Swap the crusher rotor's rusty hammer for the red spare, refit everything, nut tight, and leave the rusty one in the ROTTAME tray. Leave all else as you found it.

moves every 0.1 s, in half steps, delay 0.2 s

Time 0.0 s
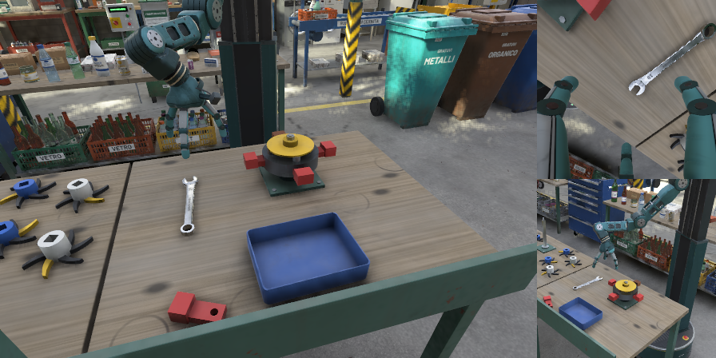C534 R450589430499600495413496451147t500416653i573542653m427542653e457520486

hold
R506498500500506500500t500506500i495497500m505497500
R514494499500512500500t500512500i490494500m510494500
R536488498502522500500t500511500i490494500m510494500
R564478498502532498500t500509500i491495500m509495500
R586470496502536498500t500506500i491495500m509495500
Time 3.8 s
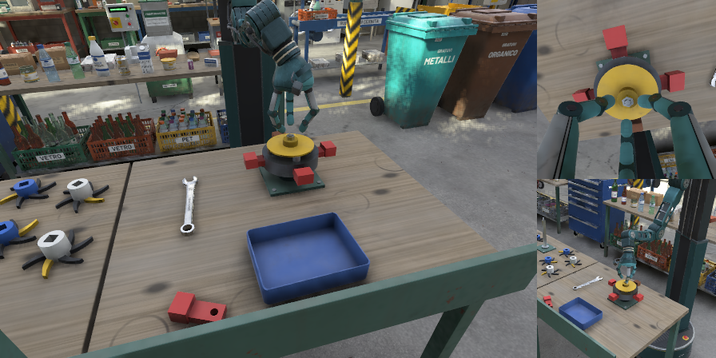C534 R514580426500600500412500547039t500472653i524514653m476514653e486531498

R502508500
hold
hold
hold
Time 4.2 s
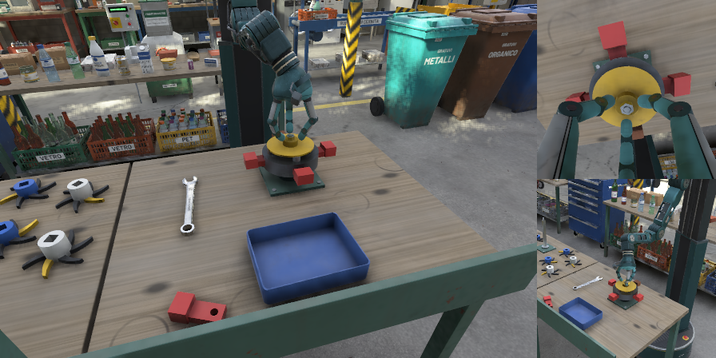C534 R514584426500600500412500547039t500472653i524514653m476514653e485532499

R485502515
R474504528
R480504527
R489502519
R491502517t500503499
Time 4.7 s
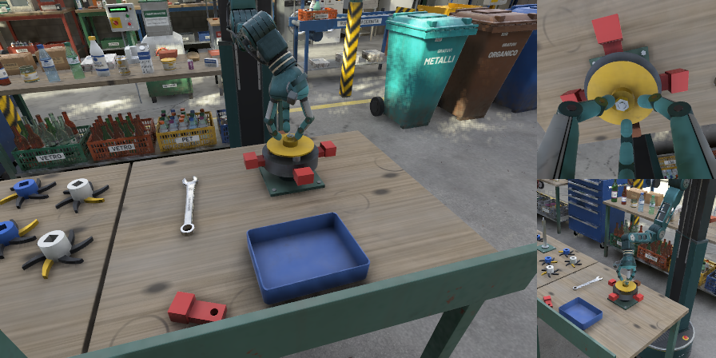C534 R512585429500600500412500547040t500471653i524514653m476514653e484534502

R489502513t500504499
R485502509t500505499
R480502505t500506498
R478502500t500508498
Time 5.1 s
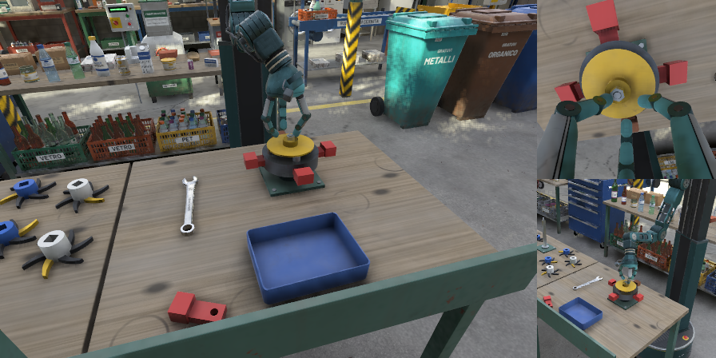C534 R510585432500600499412501547042t500468653i524514653m476514653e483536505

R478502494t500507498
R479502485t500505499
R485502479500502500500
R491500479t500499501
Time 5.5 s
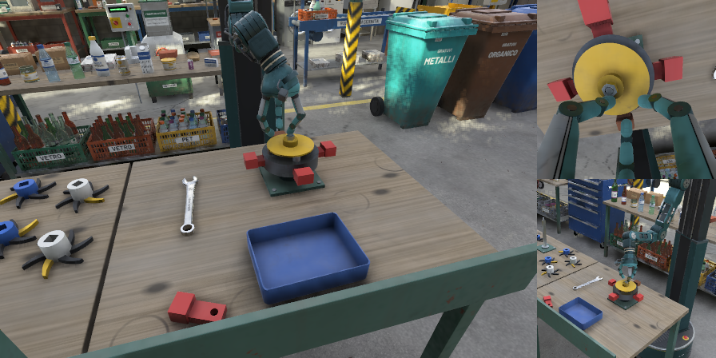C534 R507585434500600500411500547037t500475652i524514653m476514653e482536506

R497500484t500497501
R501498486t500496501
R503498486t500495501
R507498485t500494502
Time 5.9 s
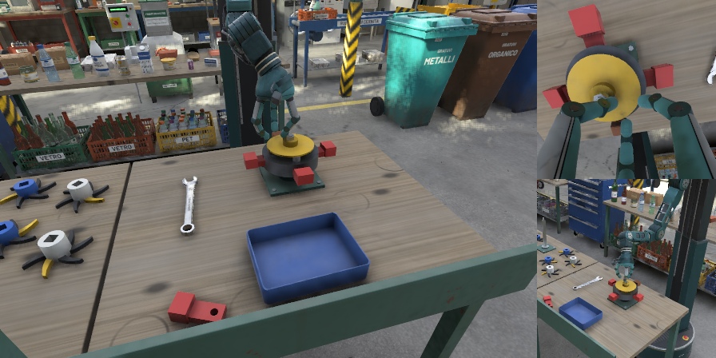C534 R504585430500600500412500547036t500477651i524514653m476514653e481535503

R513500485t500493502
R519500489t500492502
R522500496t500492502
R521502507t500492502
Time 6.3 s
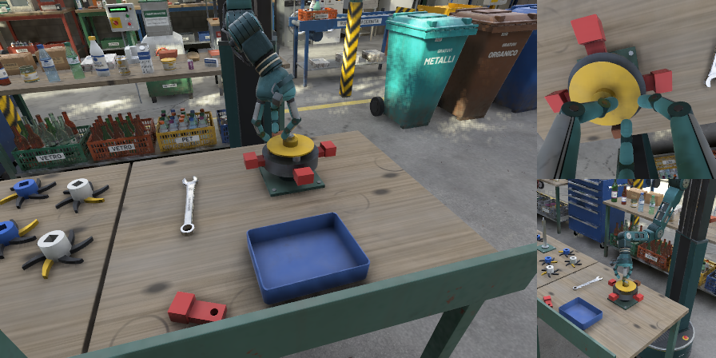C534 R505585427500600500412500547036t500476651i524514653m476514653e482533500

R517502511
R513502513
R509500513t500500501
R507500514t500503500
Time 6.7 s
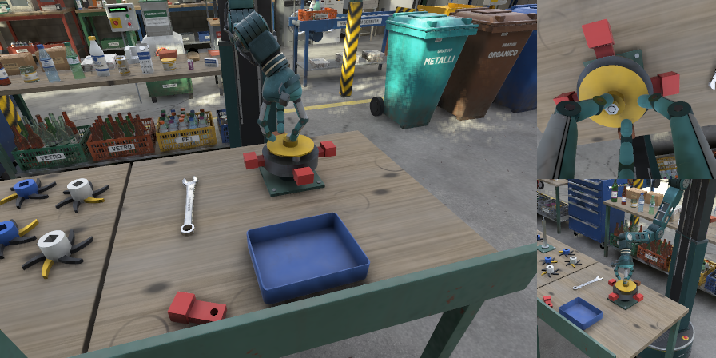C534 R509585426500600500412500547042t500467653i524514653m476514653e483533500

R505500514t500504499
R501500514t500505499
R497500516t500505498
R493500515t500506498
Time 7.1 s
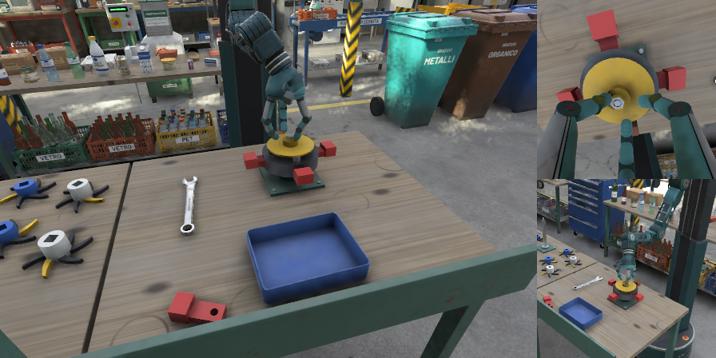C534 R511585429500600500412500547042t500467654i524514653m476514653e484534502

R489500515t500507498
R485500511t500507498
R480500505t500507498
R480500497t500507498
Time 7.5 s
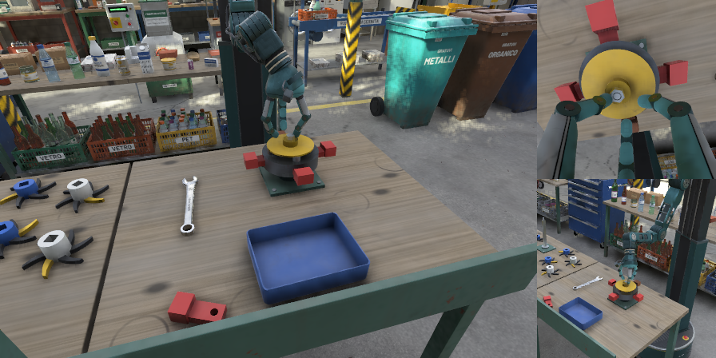C534 R510585432500600500412500547041t500468653i524514653m476514653e483536505

R479500489
R483500485
R487498483t500499500
R493498482t500497501
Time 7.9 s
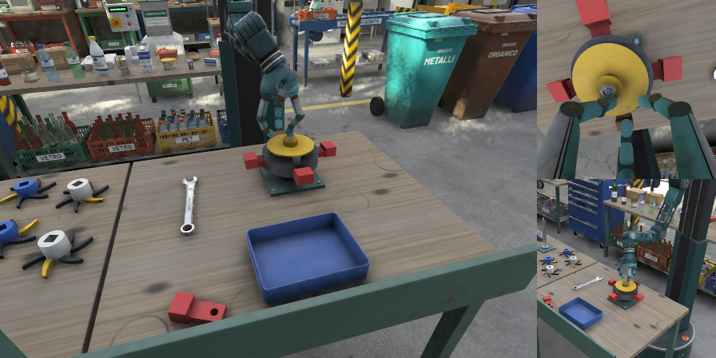C534 R507585433500600500412500547036t500476651i524514653m476514653e482536506

R497500484t500496501
R499500484t500495502
R503500484t500494502
R509500483t500493502
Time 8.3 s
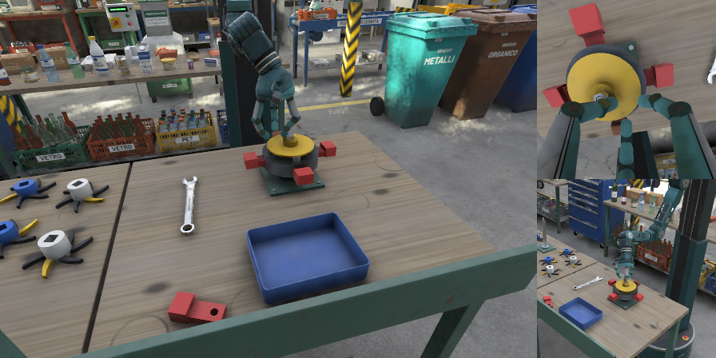C534 R504585430500600500412500547035t500477651i524514653m476514653e481535503

R515500487
R518500493t500492503
R520500499t500493502
R520500505t500493502
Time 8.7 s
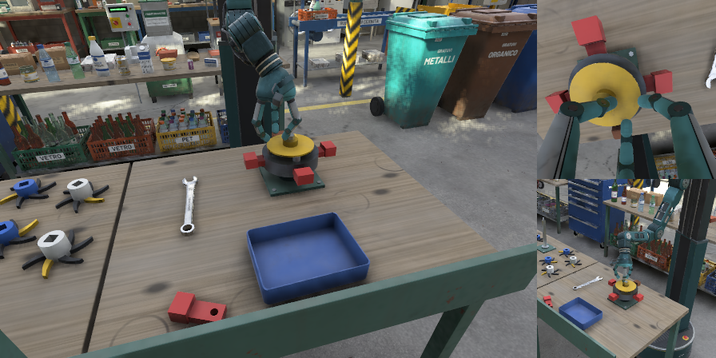C534 R505585426500600500412500548037t500475651i524514653m476514653e482533500

R519502509t500494501
R513502513
R509500513t500501500
R505500514t500503500
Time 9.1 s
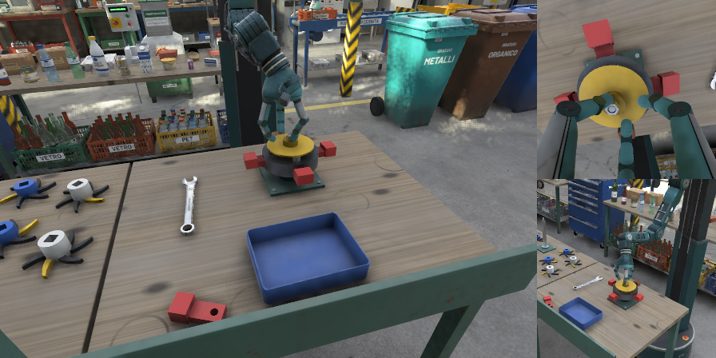C534 R509585426500600500412500547042t500467654i524514653m476514653e483533500

R503500514t500504500
R501500514t500504499
R499500514t500505499
R493500515t500506498
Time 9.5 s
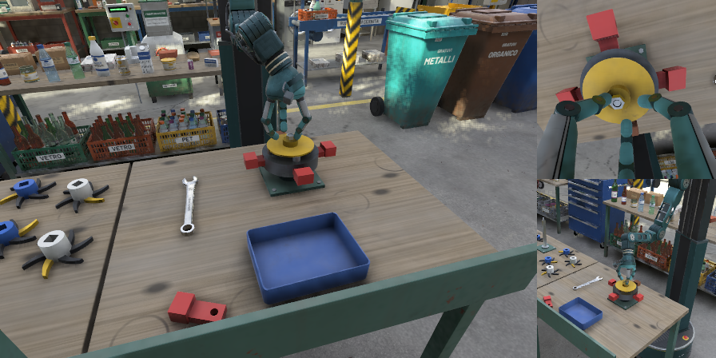C534 R511585429500600500412500547042t500467654i524514653m476514653e483534502

R489500515t500507498
R485500511t500508498
R480500505t500508498
R478500498t500507498
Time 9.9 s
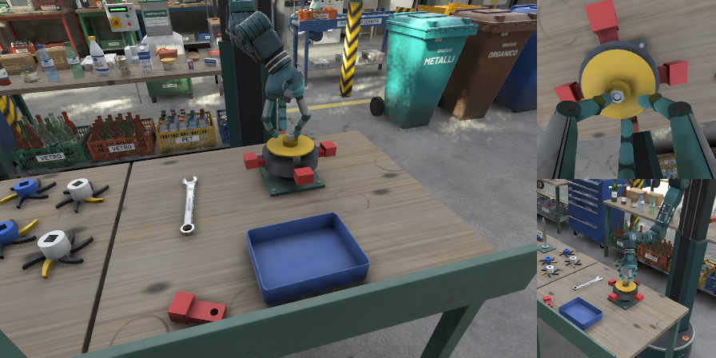C534 R510585432500600500412500547042t500468654i524514653m476514653e483535505

R479500491t500505498
R483498485
R487498483t500499500
R493500482t500497501
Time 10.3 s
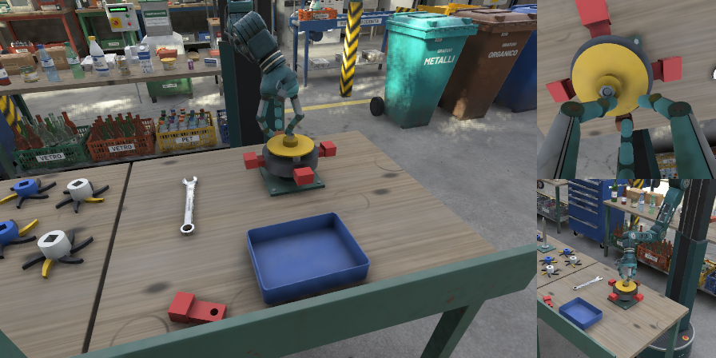C534 R507585433500600500412500547036t500477651i524514653m476514653e482536506

R497502484t500496501
R499500484t500495502
R503500484t500494502
R509500483t500492502
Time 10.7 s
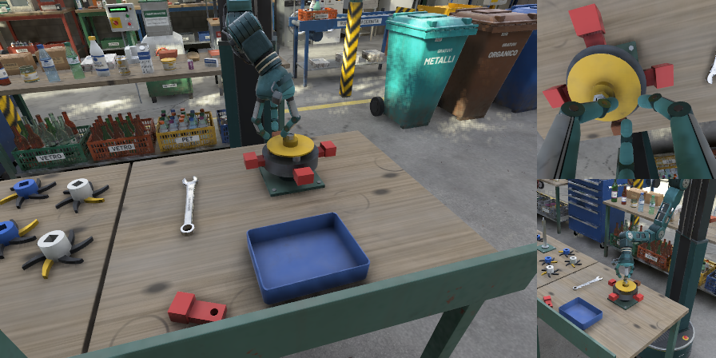C534 R504585430500600500412500547035t500477650i524514653m476514653e481535503

R515500487
R519500491t500491503
R520502499t500492503
R521502507t500493502
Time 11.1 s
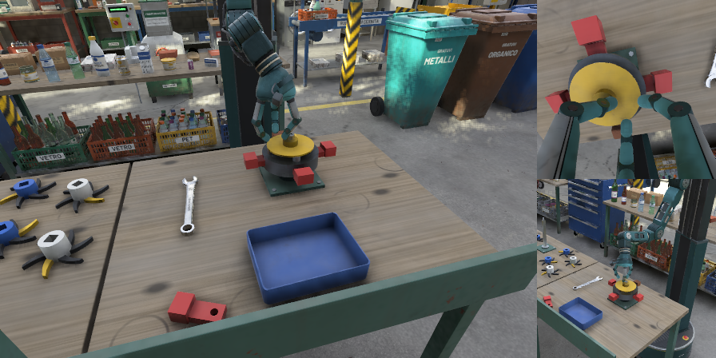C534 R505585427500600500412500548037t500475651i524514653m476514653e482533500

R517500511
R513500513
R511500511t500501500
R518500501t500503500
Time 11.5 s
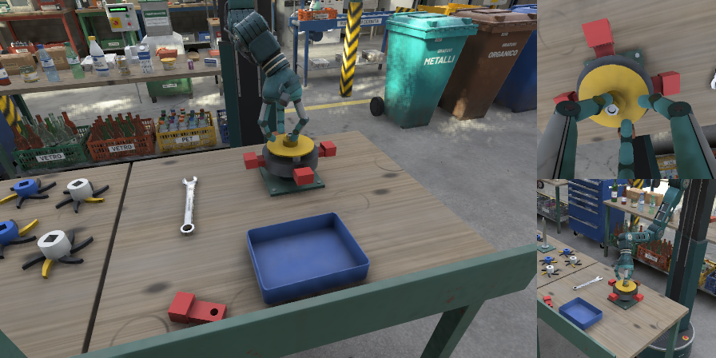C534 R509585427500600500412500547042t500467654i524514653m476514653e483533500

R523500490t500505499
R519500489t500504499
R510500493t500503499
R504500498
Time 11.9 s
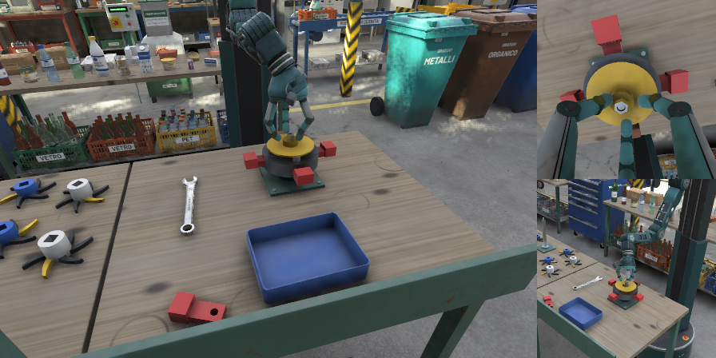C534 R513585427500600500412500547041t500468653i524514653m476514653e485533500

hold
hold
R487498513
R476498526
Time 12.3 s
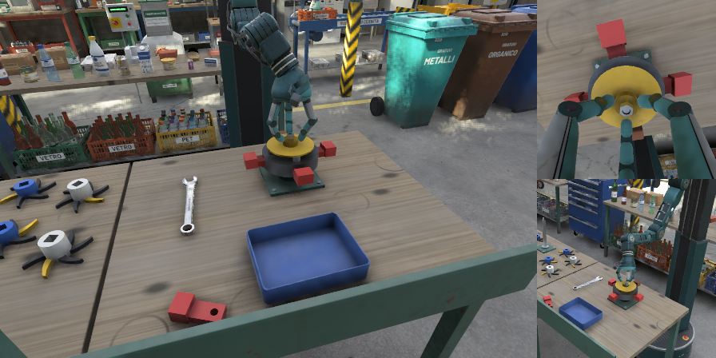C534 R514585426500600500412500547039t500471653i524514653m476514653e485532499

R482500527
R491500519
R491500515t500504499
R487500513t500505499
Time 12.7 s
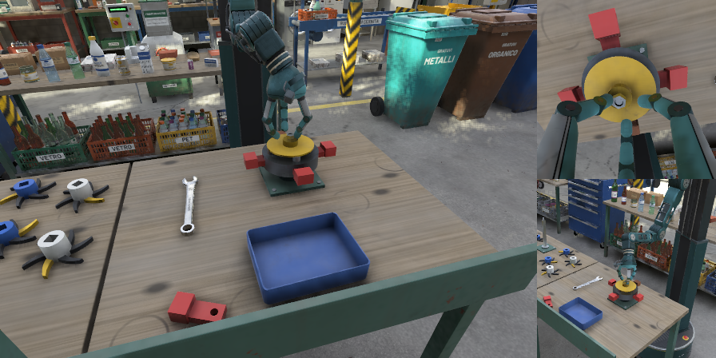C534 R511585430500600500412501547041t500468653i524514653m476514653e483534503

R483502511t500506499
R480502505t500507498
R480500497t500507498
R479500491
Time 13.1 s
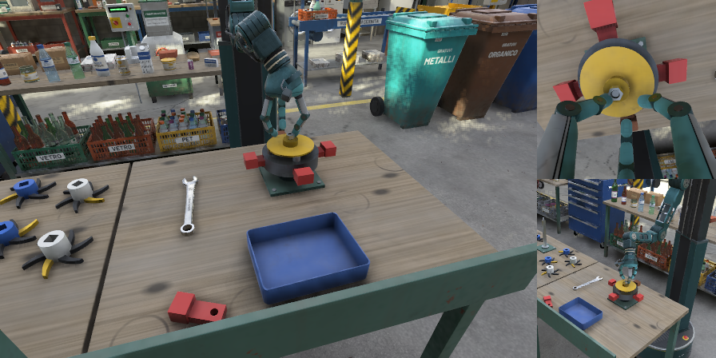C534 R510585433501600500412500547041t500468653i524514653m476514653e483536506

R483500485
R487500483
R493500480t500497501
R497500482t500496501
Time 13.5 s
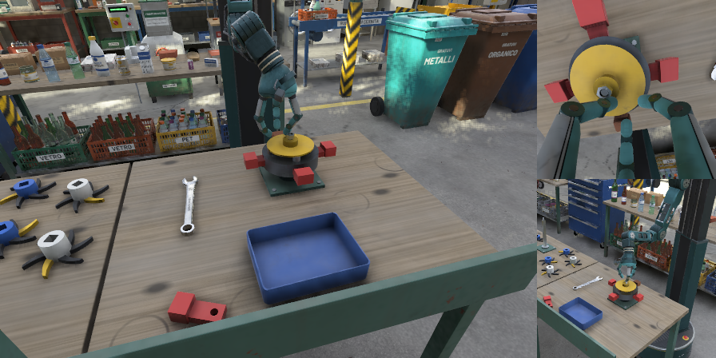C534 R506585433500600500412500547036t500477651i524514653m476514653e481536506

R501500482t500494502
R503500484t500493502
R509500485t500493502
R515502487t500492502
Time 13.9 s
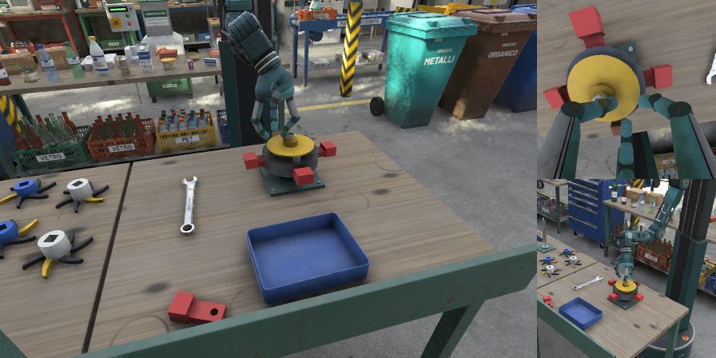C534 R504585429500600500412500547036t500477651i524514653m476514653e481534503

R519500491
R522502498t500491503
R520502505
R519502511
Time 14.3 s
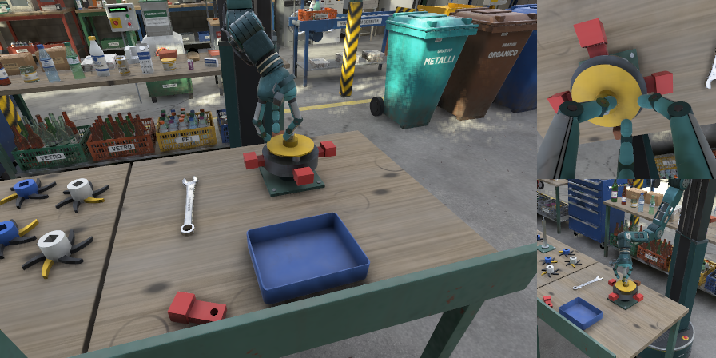C534 R506585426500600500412500548037t500474651i524514653m476514653e482533500

R513500513
R509500513t500501500
R507500514t500503499
R505500514t500505499
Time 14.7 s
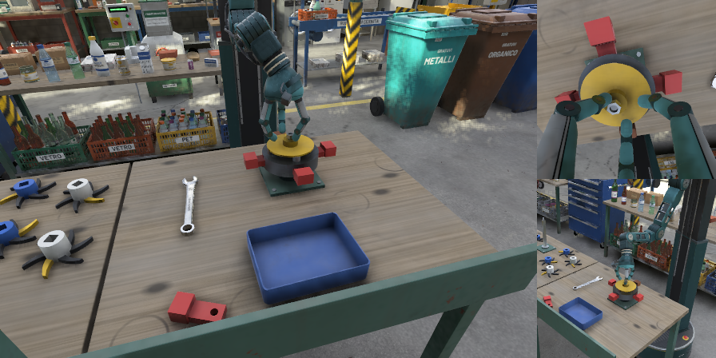C534 R510585427500600500412500548043t500466654i524514653m476514653e483533501

R501500514t500505498
R497500514t500505498
R493500515t500506498
R489500513t500507498
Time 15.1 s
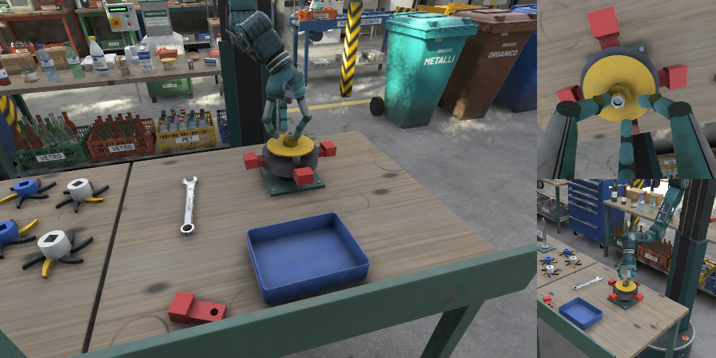C534 R511585430500600500412500547042t500467654i524514653m476514653e483535503

R485500511t500507498
R480500505t500508498
R480500497t500507498
R479500489
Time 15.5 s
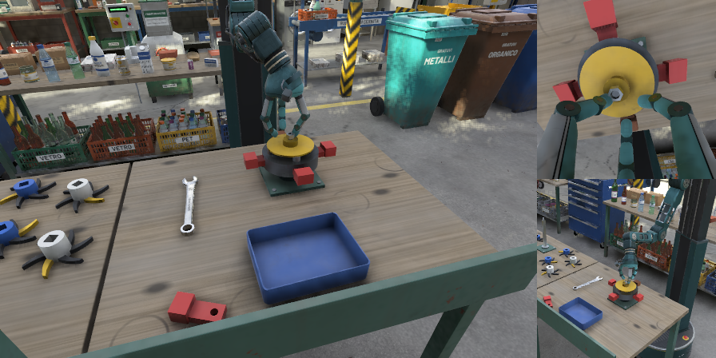C534 R510585433500600500412500547041t500469653i524514653m476514653e483536506

R483498485
R487498483t500499501
R493500482t500497501
R497500482t500495502
